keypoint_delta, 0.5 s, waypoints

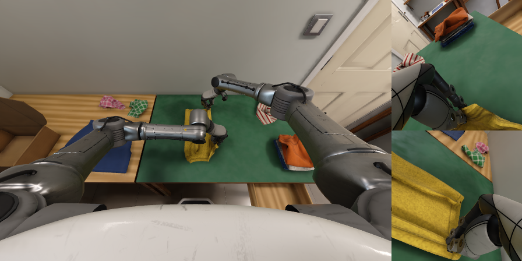R 82 650 620, 10 99 5, -98 9 18, 0, tips 17 44 135, 25 50 134, 9 55 136, -11 52 132. L 120 647 351, 0 100 1, -99 0 -14, 0, tips 17 -40 135, 26 -55 136, 2 -53 136, -11 -50 130. Base. Head 0 56. Camera 1495, 0 83 55, 100 0 0

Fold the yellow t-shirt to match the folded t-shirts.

R467505496526493503527497504t506541478i494481490m497487493r500500500 L455501499539501505539495505t505461480i493524488m504513493r500498501 B500500500
